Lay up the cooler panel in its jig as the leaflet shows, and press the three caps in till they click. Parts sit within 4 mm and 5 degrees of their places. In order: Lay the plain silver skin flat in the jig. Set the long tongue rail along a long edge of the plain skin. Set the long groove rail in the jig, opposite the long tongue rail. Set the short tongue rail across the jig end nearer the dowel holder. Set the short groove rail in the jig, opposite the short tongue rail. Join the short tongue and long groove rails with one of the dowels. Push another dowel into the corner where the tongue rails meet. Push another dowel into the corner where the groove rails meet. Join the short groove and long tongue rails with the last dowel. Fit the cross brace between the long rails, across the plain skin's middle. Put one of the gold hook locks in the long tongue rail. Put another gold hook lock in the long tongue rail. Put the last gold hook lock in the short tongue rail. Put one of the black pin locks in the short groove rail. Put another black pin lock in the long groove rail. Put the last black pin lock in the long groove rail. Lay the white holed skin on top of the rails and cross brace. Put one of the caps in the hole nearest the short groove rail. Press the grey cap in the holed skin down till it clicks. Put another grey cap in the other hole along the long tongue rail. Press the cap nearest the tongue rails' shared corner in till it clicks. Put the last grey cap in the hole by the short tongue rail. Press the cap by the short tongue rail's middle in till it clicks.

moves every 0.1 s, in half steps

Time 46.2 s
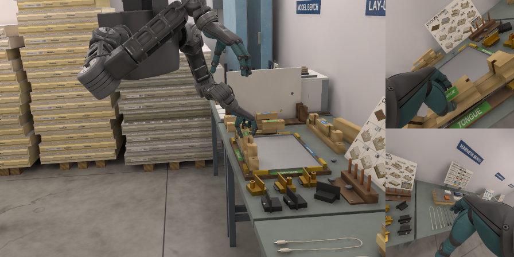C517 R528545524500600500580500440096t515488623i521606624m504606625r487607622e433545528 L555639652498600500400498502023t515471623i523433625m505433625r490457556e515598743

L495504504
L495500502
L494502501
L498504501500500500500
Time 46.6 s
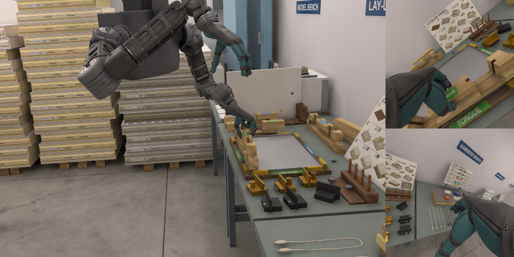C517 R528545524500600500580500440096t515488623i521606624m504606625r487607622e433545528 L554639653498600499400498502023t515471623i523433625m505433625r490457556e514597744

L498508501
L498512501t502472489i499516495m500514494
Lt500490498i500506499m500505499
Lt500501500i500499500m500499500
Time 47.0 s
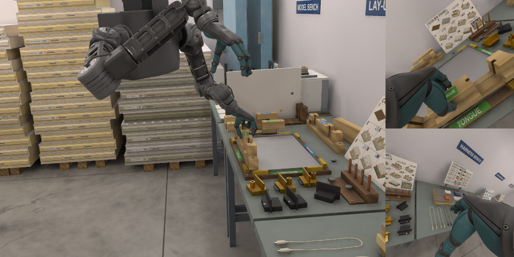C517 R528545524500600500580500440096t515488623i521606624m504606625r487607622e433545528 L555639653498600499400498502024t515472623i524433625m505433625r490457556e514597744

Lt500503500i499497500m500497500
Lt500504500i499495500m500495500
Lt500512500i500489500m500489500r500502504
Lt500510501m501490500r500503506
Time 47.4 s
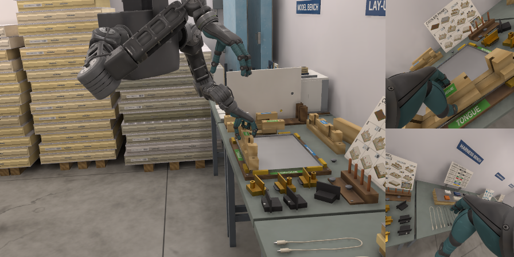C517 R528545524500600500580500440096t515488623i521606624m504606625r487607622e433545528 L554640653498600499400498502042t515481624i523423626m505424625r490458558e514597744

Lt500506501i501495500m501494500r500502507
Li500501500m501501501r500501506
Lm501503500
Li500502500r500500503
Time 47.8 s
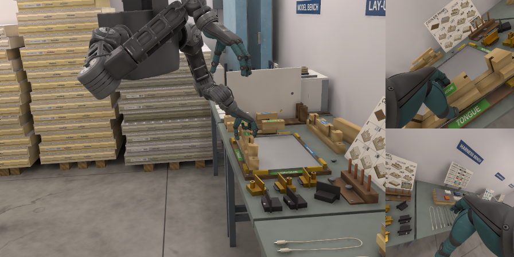C517 R528545524500600500580500440096t515488623i521606624m504606625r487607622e433545528 L554640653498600499400498502047t515484625i523422626m506422626r490460565e514597744

Lm500501500
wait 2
L502494499498496505500
L504488500496492511500t500495500i500505500m500505500
L504490500497494508500
